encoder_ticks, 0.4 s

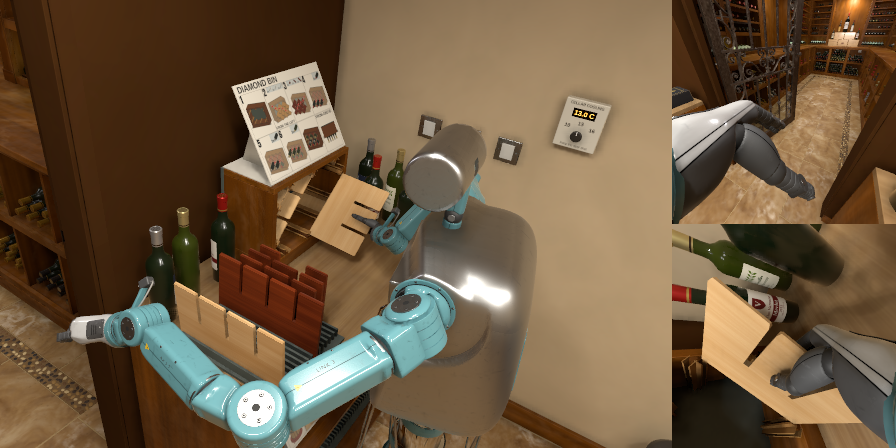R joints 51 82 -101 116 -22 -78 -95, 409 -541 141, 96 -27 12, -10 -70 -71, 4, tips 15 37 124, 21 55 125, 4 56 125. L joints 67 55 -57 81 55 -45 77, 668 360 255, 41 -52 -75, -80 -60 -3, 96, tips 16 9 124, 21 -100 126, 4 -103 126. Torso joints 359. Base. Camera -20 944 1053, 27 -81 -52, -92 -37 10
2627,2981,902,3363,1799,1161,966,4,15,37,124,21,55,125,4,56,125,2811,2679,1403,2966,2671,1540,2923,96,16,9,124,21,-100,126,4,-103,126,359,0,0,2048

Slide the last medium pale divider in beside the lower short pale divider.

2611,2994,895,3390,1780,1141,980,0,17,56,117,20,42,120,4,50,122,2810,2682,1404,2970,2670,1539,2925,96,15,10,124,21,-102,125,4,-103,126,359,0,0,2048
